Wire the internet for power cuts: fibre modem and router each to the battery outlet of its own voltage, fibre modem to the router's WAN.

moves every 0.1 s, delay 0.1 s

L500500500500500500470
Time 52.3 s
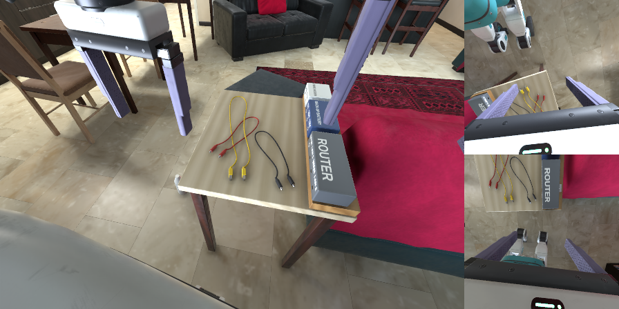C548 R544535292500600500594500465128e598481241 L461555320500600500406500535128e395484285

L498500500500497498500
L496500501499492495460
L491500502498483489460
L486499503497474483460
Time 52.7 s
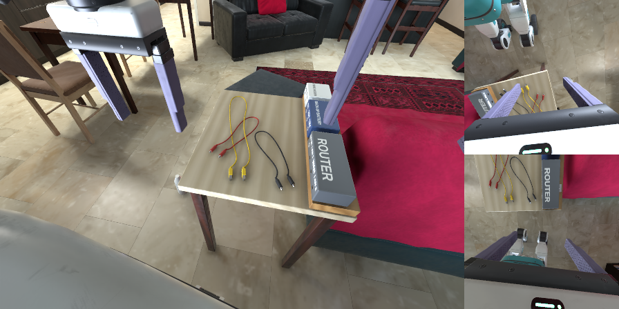C548 R544535292499600500594501465128e598481241 L458554320512599499402512517081e389488282

L483500504496469480460
L483502505493466480465
L487504505490467481477
L491506506488470484500
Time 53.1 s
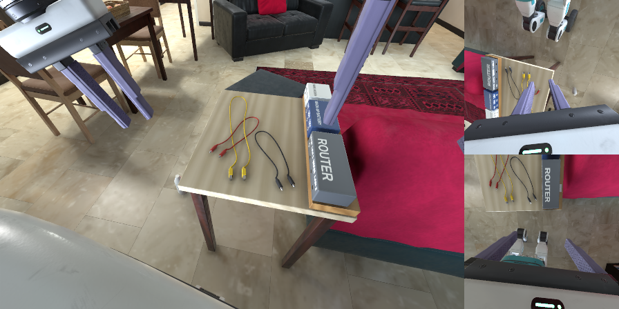C548 R544535292500600500594501465128e598481241 L453555322539592502412538472030e371517276

L493507506487473488500
L495508507486477492500
L496508507486479496500
L497508507487481500500
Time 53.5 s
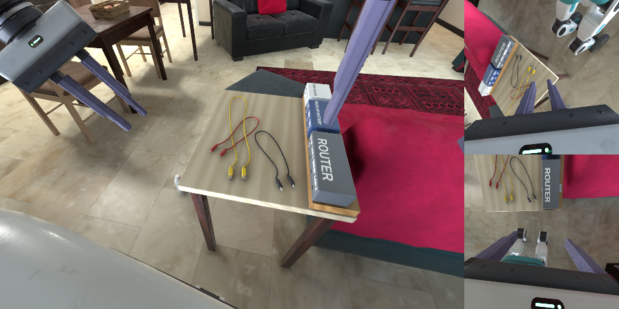C548 R544535292500600500594500465128e598481241 L451558325552586501435540436030e371541280

L498508508488482504500
L498508509488483507500
L497507508489483510500e503431492
L497506508491483514500e514431499
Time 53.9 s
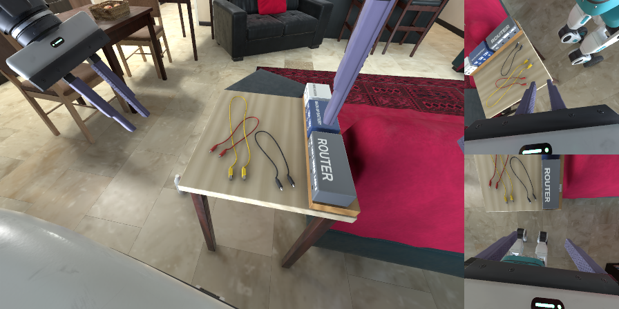C548 R544535292500600500594500465128e598481241 L449562329541591497454518413030e371520277

L498505508493484517500
L498505508496484520500
L497504507499485520500
L496502506501487518500
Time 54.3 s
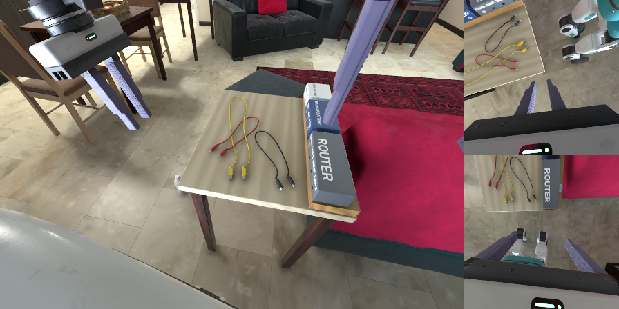C548 R544535292500600500594500465128e598481241 L448564332516599497471502404030e384494281

L496501504502490514500
L497500503501494510500
L497500501501497505500
hold
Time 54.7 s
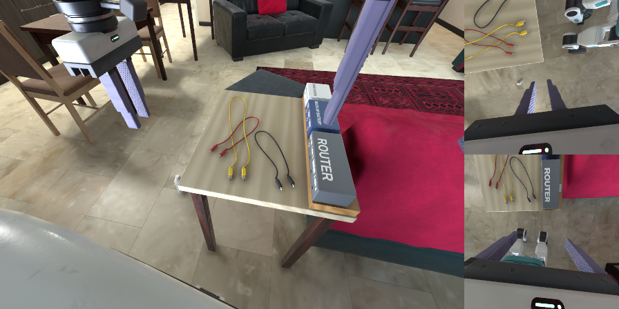C548 R544535292500600500594500465128e598481241 L447564333500600500482500402030e392485283

hold
L500500500500500500500
hold
hold
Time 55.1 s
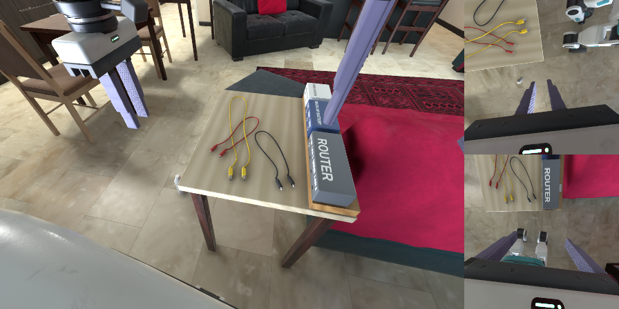C548 R544535292500600500594500465128e598481241 L447564333500600500482500402030e392485282

L499499501
L496499502500499500500
L492498502501498499500
L488497502501498499500e492502492
L486497503501497499500e492502491
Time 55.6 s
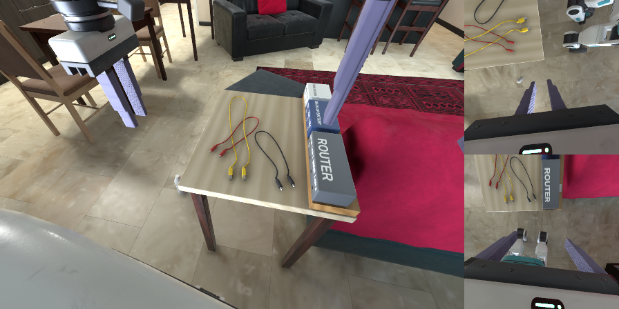C548 R544535292500600500594500465128e598481241 L444564334501600501484501401030e390486280

L484497503501497499500e490504490
L481497503502496498500e487507488
L478497503502496498500e485509487
L477498502501496497500e484512487
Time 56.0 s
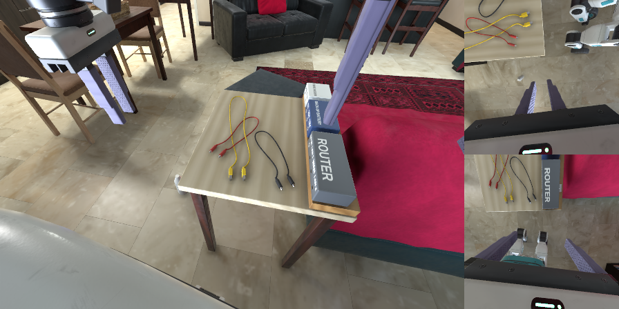C548 R544535292500600500594500465128e598481241 L435562335504600504490504401030e384489275

L477500501501496497500e484513486
L477502500501496496500e484515486
L479504499500497496500e484517487
L480507498500497496500e484521489
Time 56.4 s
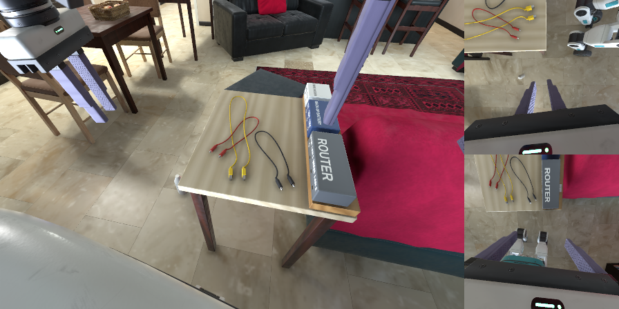C548 R544535292500600500594501465128e598481241 L426562335510599505495506400030e377496269

L483509498499498495500e484524490
L486511497499499494500e486525493
L490513498499501494500e487527495
L494515498499502495500e490527499
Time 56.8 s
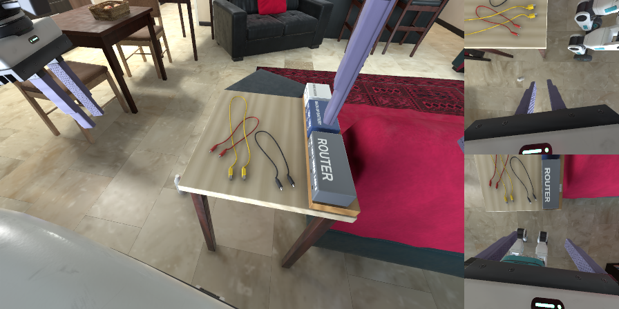C548 R544535292500600500594501465128e598481241 L420567334519598505498505400030e370508265

L499517498498503495500e491530502
L504517498498505494500e493531505
L508516500498507495500e496529509
L512516501499508496500e499527513
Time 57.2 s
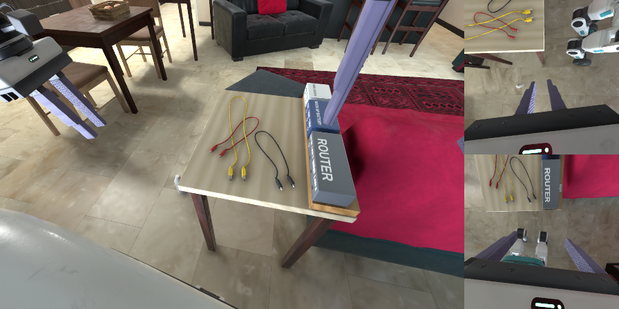C548 R544535292500600500594500465128e598481241 L420574333528596501492504400030e367520267

L515515501499509497500e501526516
L517512502499510497500e503523518
L519510503500511498500e505519519
L520509504501512500500
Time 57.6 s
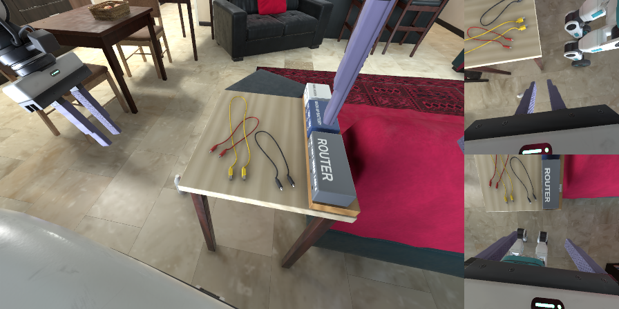C548 R544535292500600500594500465128e598481241 L428580334533594495476503403030e368530274

L520506504501512501500
Re500499500 L520504505501512502500e511507522
L518502506502512503500e511501521
L519499507504514504500e513499524
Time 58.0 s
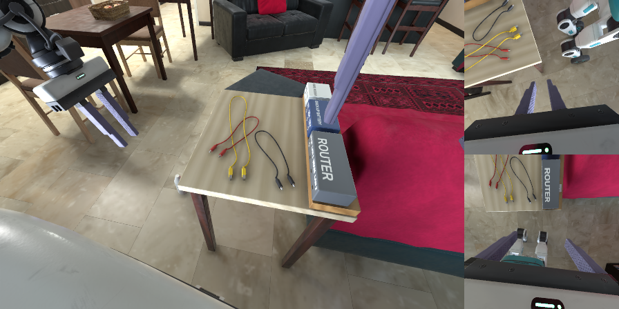C548 R544535292500600500594500465128e598481241 L435582336530595491462504408030e372534284

Re501500500 L516498507504513505500e513496521
Re500501499 L511497506503511506500e512493518
L509494507504510506500e512492516
L508494507504509506500e511489513
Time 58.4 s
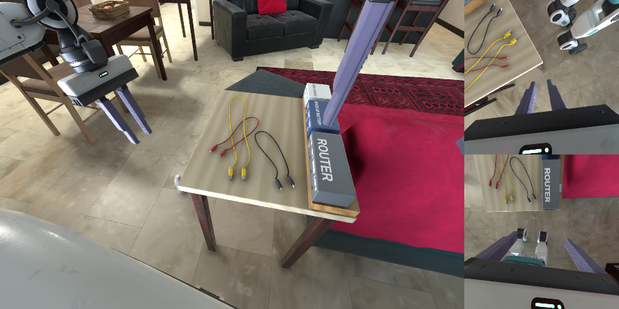C548 R544535292500600500594500465128e598481241 L442581340519598492443504418030e378531292

L505493507504508506500e510489512
L504492507504507506500e510489511
L502493506503506506500e509489509
L501493506503505506500e508488507
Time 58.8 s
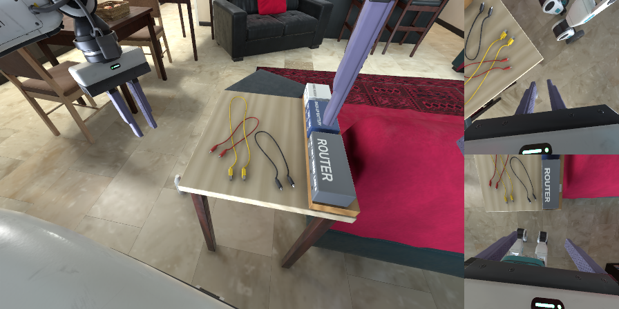C548 R544536293500600500594500465128e598481241 L443578343509600496434503425030e382527297

L500493505503504505500e506490505
L500494504503503504500e505492504
L499495503502503504500e504493503
L499496503501502503500e503495502
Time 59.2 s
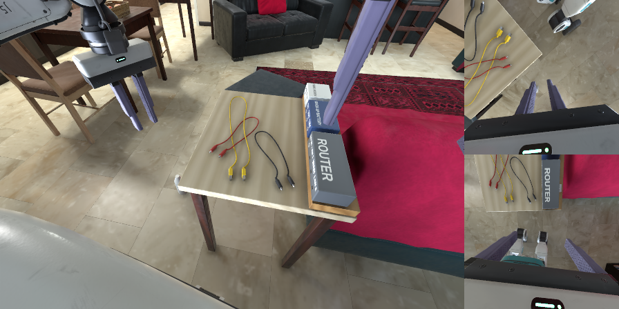C548 R544535292500600500594500465128e598481241 L443576344502600499430501429030e384523299

L500498502501501502500e502496501
L500499501
hold
hold
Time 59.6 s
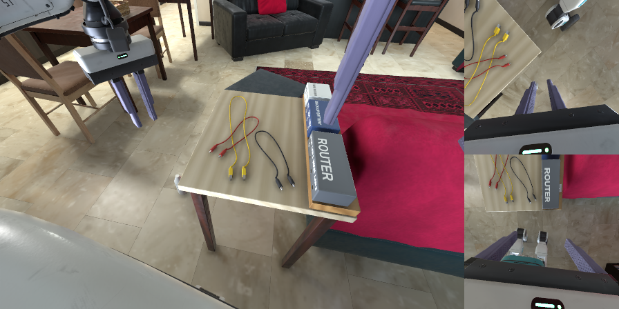C548 R544535292500600500594500465128e598481241 L443574345500600500429500430030e385521300

hold
B500500501
B500500506
B500500512
B500500519
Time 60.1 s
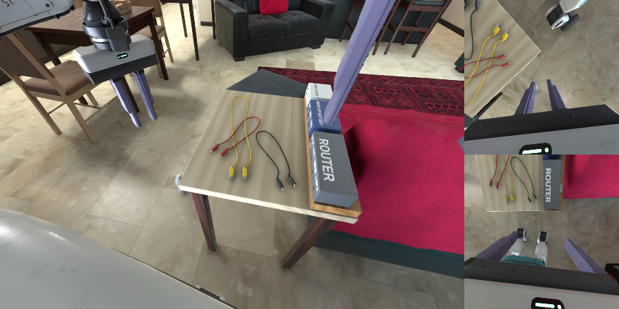C548 R544535292500600500594500465128e598481240 L443574345500600500429500430030e386521300

B500500525
L499500500 B500500531
B500500536
R499500500 B500500542
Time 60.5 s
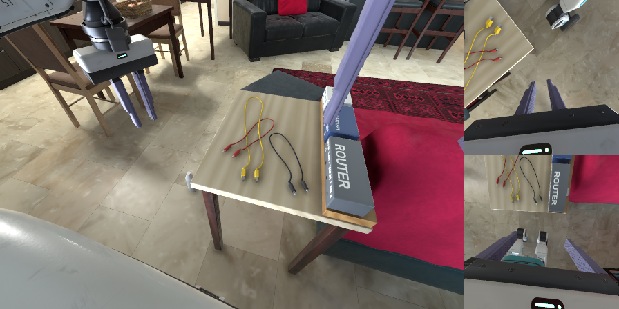C548 R544535292500600500594500465128e598481241 L443574345500600500429500430030e385521300

B500500548
L499500500 B500500553
B500500558
B500500562
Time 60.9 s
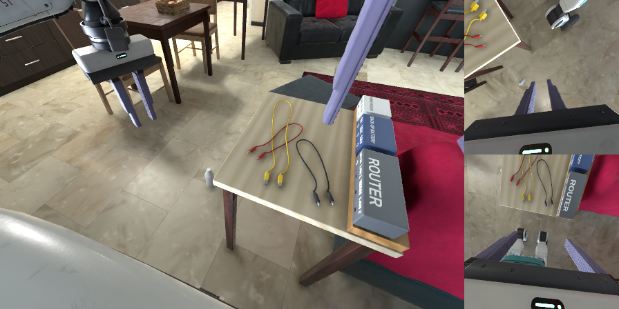C548 R544535292500600500594500465128e597481241 L443574345500600500429500430030e385521299

R500500501 B500500566
B500500570
B500500574
L499500499 B500500577
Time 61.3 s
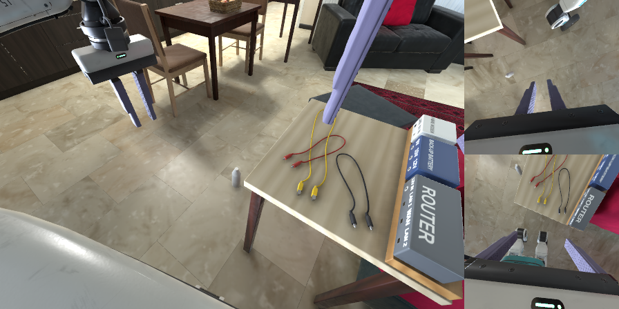C548 R544535293500600500594500465128e597481241 L443574345500600500429500430030e385521299

B500500579
B500500580
B500500582
B500500584
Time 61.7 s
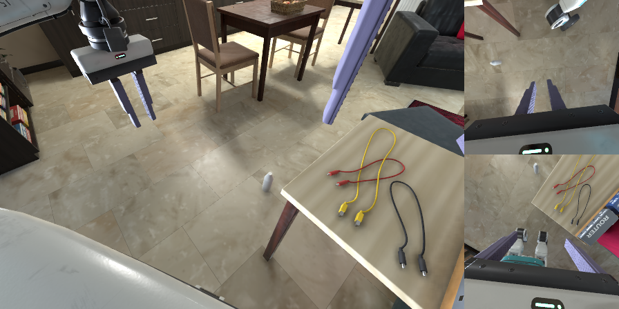C548 R544535293500600500594500465128e597481241 L442574345500600500429500430030e385522299

B500500585
B500500584
B500500583
B500500583
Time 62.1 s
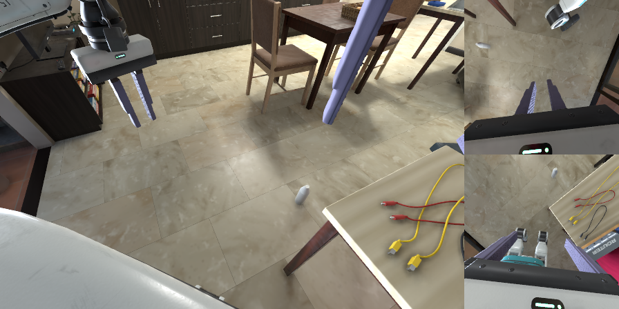C548 R544535293500600500594500465128e598481238 L442574345500600500429500430030e387522303

B500500582
B500500580
B500500578
B500500575
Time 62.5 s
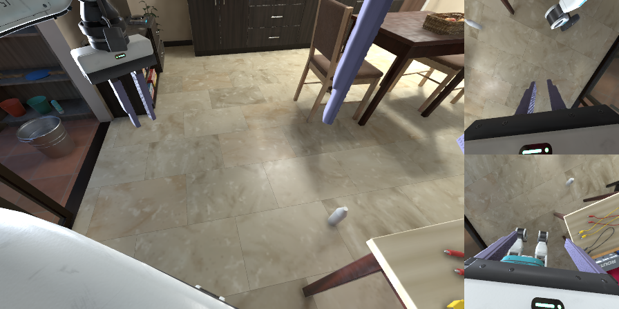C548 R544535293500600500594500465128e598481238 L442574345500600500429500430030e387522302

B500500572
B500500568
B500500564
L501500500 B500500560
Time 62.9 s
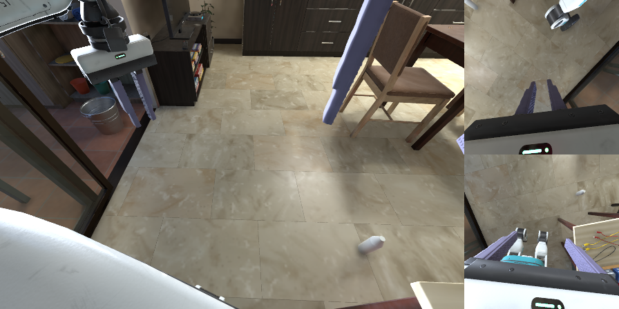C548 R544535293500600500594500465128e597481241 L442574345500600500429500430030e385522299

B500500555
B500500550
B500500545
B500500540
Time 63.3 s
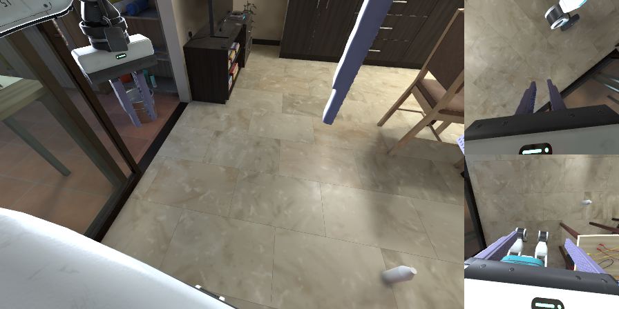C548 R544535293500600500594500465128e597481241 L443574345500600500429500430030e385522299

B500500534
L501500501 B500500528
R501500499 B500500521
B500500515
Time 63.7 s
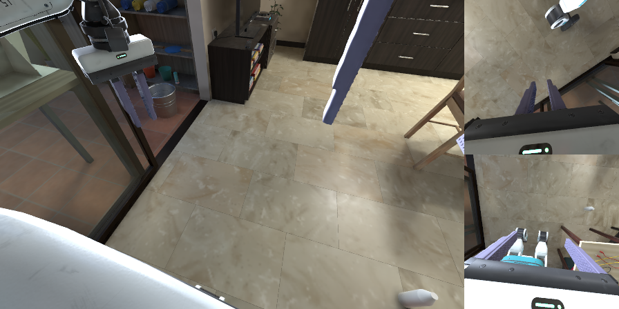C548 R544535293500600500594500465128e598481241 L443574345500600500429500430030e385521300

L501500500 B500500509
B501500503
B504500495
L500500500 B511500488
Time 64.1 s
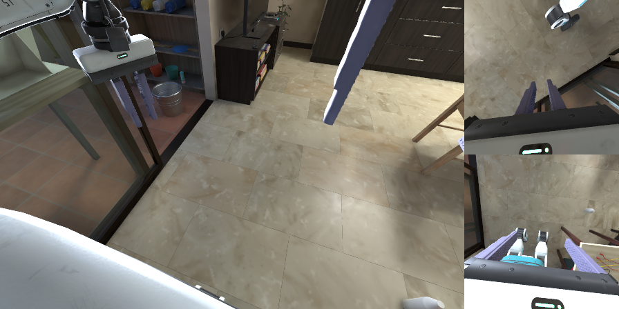C548 R544535293500600500594500465128e597481241 L443574345500600500429500430030e385521299

B518500481
B525499473
L501500501 B531499466
R501500500 B537499460
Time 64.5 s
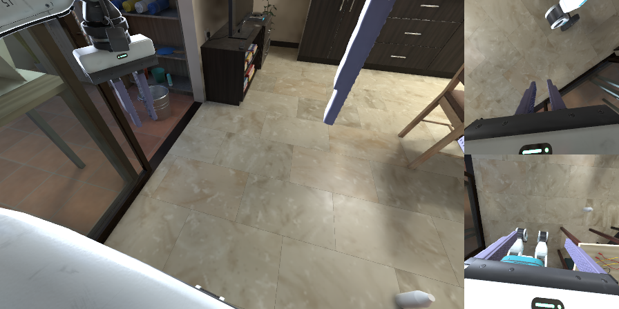C548 R544535293500600500594500465128e597481241 L443574345500600500429500430030e383521296

B543498454
B549498448
R502501500 B553497443
B557497438
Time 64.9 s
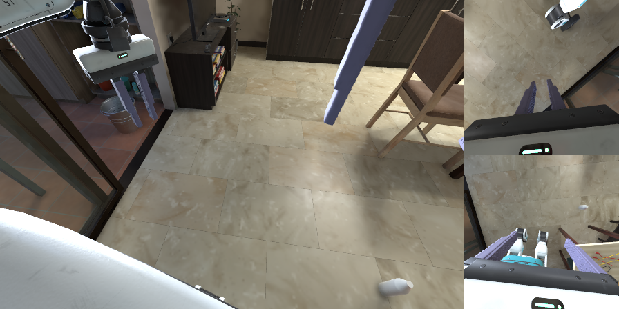C548 R544535292500600500594500465128e598481241 L443574345500600500429500430030e385521300

L501500500 B561496433
B565496430
B568495427
L501500500 B569495425
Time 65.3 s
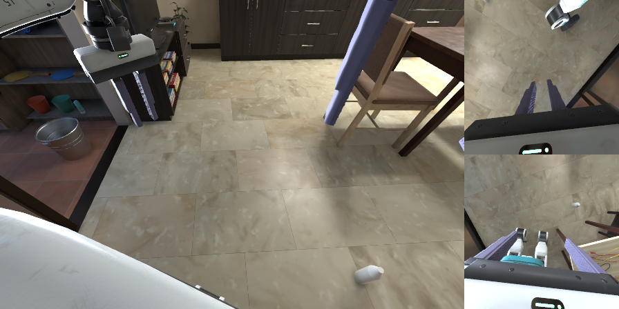C548 R544535292500600500594500465128e596481240 L443574345500600500429500430030e382521293

B570495423
B571495422
B572495422
B572495423
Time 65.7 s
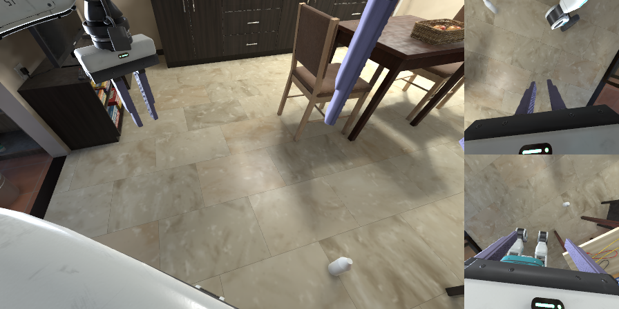C548 R544535292500600500594500465128e598481241 L444574345500600500429500430030e386521300

B570495424
B568495426
B565495429
B562496432
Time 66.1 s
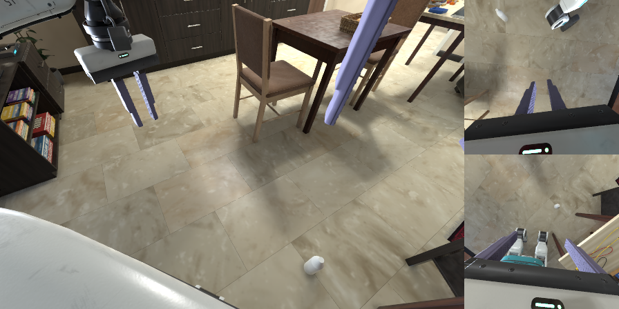C548 R544535292500600500594500465128e596481240 L444574345500600500429500430030e382521294

B559497436
B555497441
B550498446
B545498451
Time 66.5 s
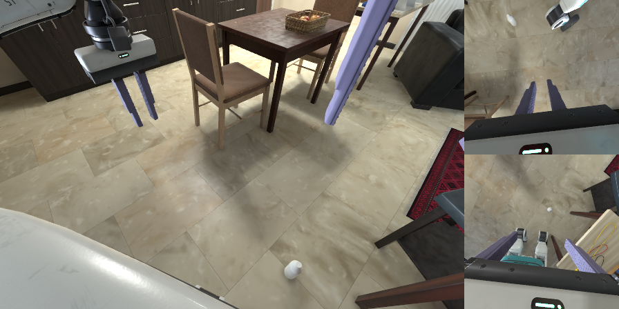C548 R544535292500600500594501465128e598481241 L443574345500600500429499430030e385521300

R499499499 B539498457
L499500499 B533499464
B527500471
B520500478
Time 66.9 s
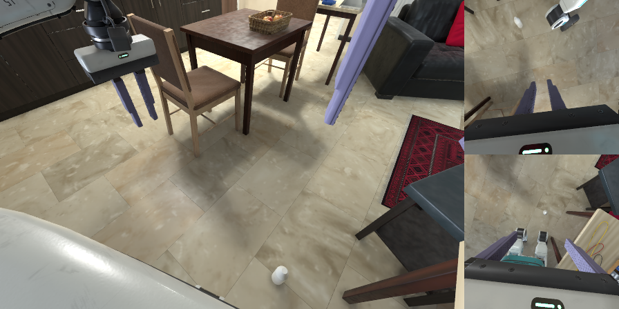C548 R544535292500600500594501465128e598481241 L443574345500600500429500430030e385521300

L499499500 B514500485
R499500500 L499499499 B507500492
R499500500 B502500497
B499500495
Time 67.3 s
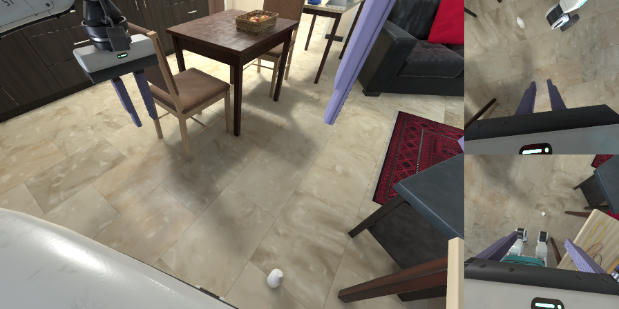C548 R544535292500600500594500465128e598481241 L443574345500600500429500430030e385521300

B499500489
B500500482
B501500477
B501500471
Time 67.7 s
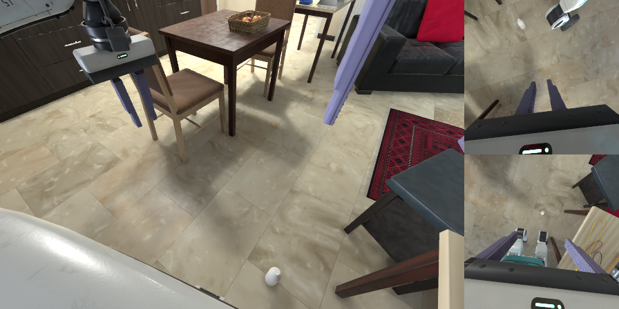C548 R544535292500600500594500465128e598481241 L443574345500600500429500430030e385521300

B500500466
L501500500 B500500460
B500500455
R501500500 L501500501 B500500451
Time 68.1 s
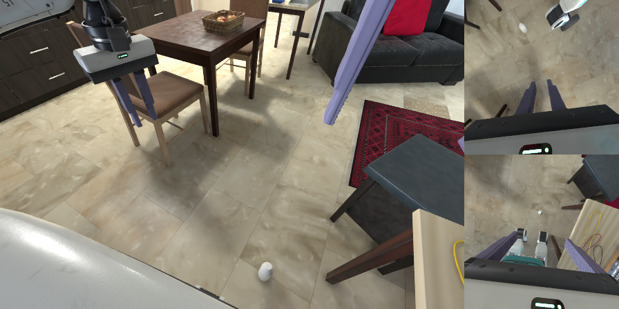C548 R544535292500600500594500465128e598481241 L443574345500600500429500430030e385521300

B500500447
B500500442
B500500437
B500500433
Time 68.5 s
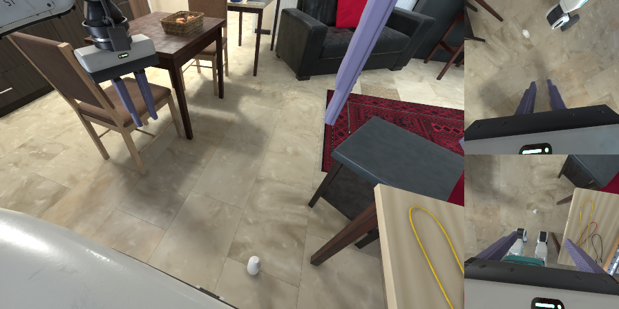C548 R544535292500600500594500465128e597481244 L443574345500600500429500430030e383521297

B500500430
B500500427
B500500425
B500500422
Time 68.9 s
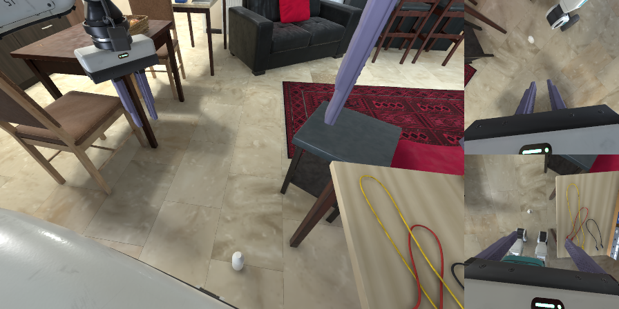C548 R544535292500600500594501465128e598481241 L443574345500600500429500430030e385521300

B500500420
L501500500 B500500418
B500500417
B500500415
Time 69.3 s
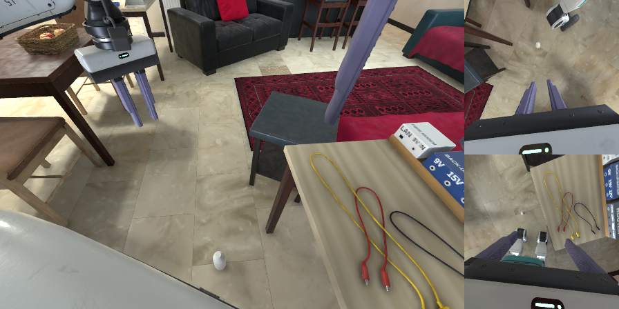C548 R544535292500600500594501465128e597481244 L444574345500600500429500430030e383521297

R500500499 B500500415
B500500415
B500500415
B500500416
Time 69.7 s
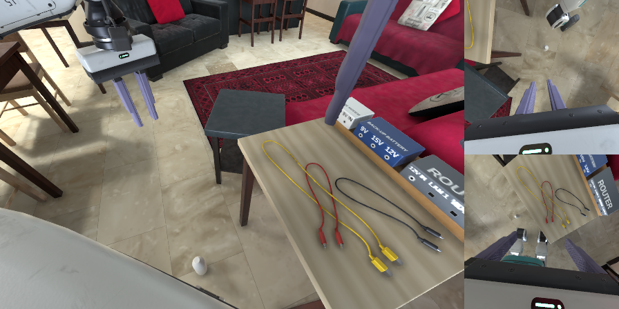C548 R544535292500600500594501465128e597481244 L444574345500600500429500430030e383521297

B500500417
B500500418
B500500420
B500500423
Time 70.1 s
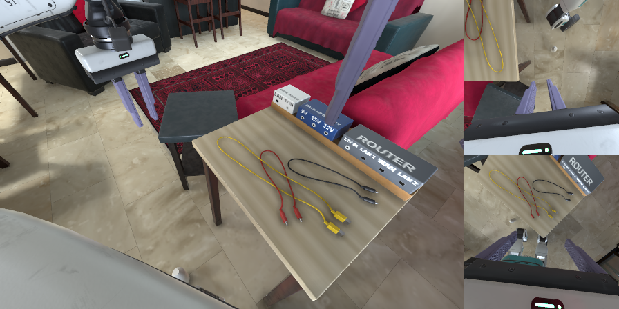C548 R544535292499600500594501465128e597481244 L444574345500600500429500430030e383521297

B500500425
B500500428
B500500431
B500500434
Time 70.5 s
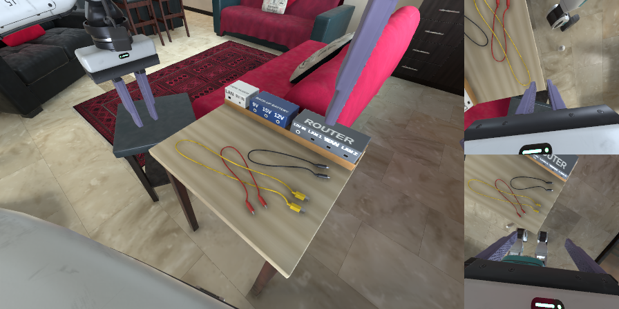C548 R544535292499600500594501465128e598481241 L444574345500600500429500430030e386521300

L499500500 B500500438
B500500443
B500500447
B500500452
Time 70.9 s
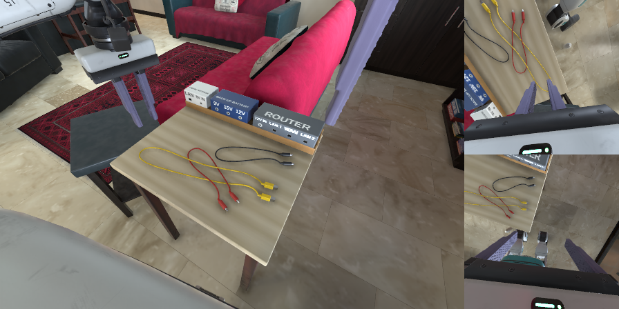C548 R544535292500600500594501465128e598481241 L443574345500600500429500430030e385521300

R500500501 B500500457
B500500462
L499500500 B500500467
B500500472
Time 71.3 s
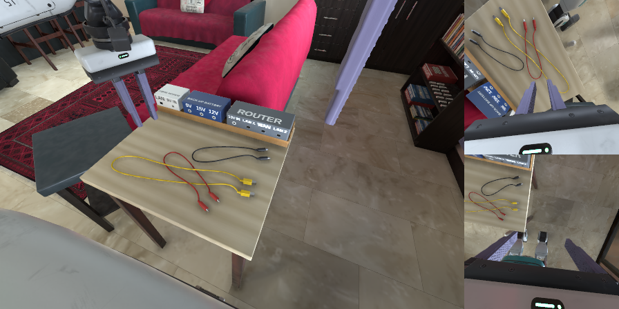C548 R544535292500600500594500465128e598481241 L443574345500600500429500430030e385521300

B500500478
R499500500 B500500484
L499500499 B500500490
B500500495
